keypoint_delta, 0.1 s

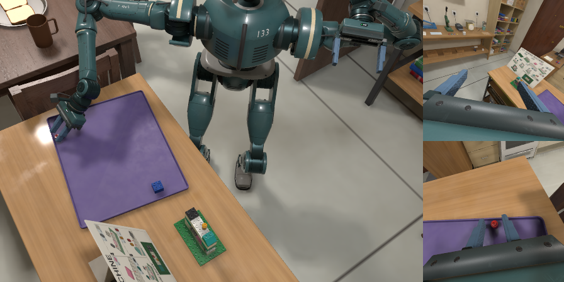R -470 1231 853, -59 69 -42, -57 1 82, 36. L 444 799 818, -16 36 -92, -99 -2 16, 110. Base. Camera 1264, 5 82 57, 100 -6 0

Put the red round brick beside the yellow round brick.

R500506500500500500500500500 L500500500 B500500500
